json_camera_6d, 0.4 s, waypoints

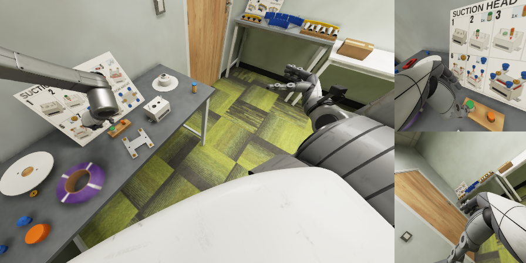R 299 -196 471, -66 -51 54, 73 -60 32, 104, tips 9 -10 133, 25 112 135, 7 113 135, -11 113 131. L -441 -42 628, -9 23 97, 98 -17 13, 25, tips 14 -22 134, 16 -80 135, 7 -47 80, -11 -44 72. Base. Head -25 57. Camera 612, 0 -55 -84
{"right": {"position": [0.299, -0.196, 0.471], "rotation": [-0.164, -0.609, -0.776, 0.731, -0.603, 0.319], "gripper": 0.104, "thumb": [0.009, -0.010, 0.133], "index": [0.025, 0.112, 0.135], "middle": [0.007, 0.113, 0.135], "ring": [-0.011, 0.113, 0.131]}, "left": {"position": [-0.441, -0.042, 0.628], "rotation": [-0.200, -0.956, 0.213, 0.976, -0.175, 0.133], "gripper": 0.025, "thumb": [0.014, -0.022, 0.134], "index": [0.016, -0.080, 0.135], "middle": [0.007, -0.047, 0.080], "ring": [-0.011, -0.044, 0.072]}, "base": [0.000, 0.000, 0.000], "head": [-0.430, 0.987]}

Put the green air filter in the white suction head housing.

{"right": {"position": [0.298, -0.196, 0.472], "rotation": [-0.165, -0.608, -0.776, 0.731, -0.604, 0.318], "gripper": 0.104, "thumb": [0.009, -0.010, 0.133], "index": [0.025, 0.112, 0.135], "middle": [0.007, 0.113, 0.135], "ring": [-0.011, 0.113, 0.131]}, "left": {"position": [-0.446, -0.017, 0.683], "rotation": [-0.181, -0.960, 0.213, 0.981, -0.162, 0.104], "gripper": 0.024, "thumb": [0.014, -0.022, 0.134], "index": [0.016, -0.079, 0.135], "middle": [0.007, -0.046, 0.080], "ring": [-0.010, -0.044, 0.072]}, "base": [0.000, 0.000, 0.000], "head": [-0.430, 0.987]}
